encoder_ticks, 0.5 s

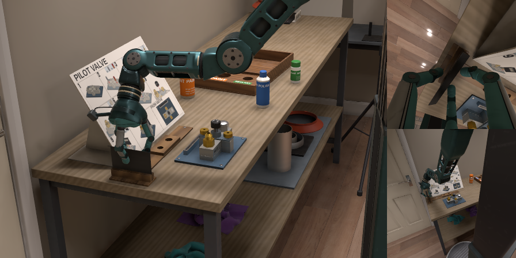R joints 2 32 57 40 -83 97, 570 49 926, 0 0 -100, -22 -98 0, 40, tips 0 -28 152, 25 15 152, -24 14 153. Torso joints 829. Base. Camera 125 1449 1636, 17 -90 -40, -98 -18 -3
2076,2417,2697,2498,1105,3156,40,0,-28,152,25,15,152,-24,14,153,829,0,0,2048

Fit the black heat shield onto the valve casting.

2076,2417,2697,2498,1105,3156,25,0,-18,152,20,11,152,-17,10,152,829,0,0,2048
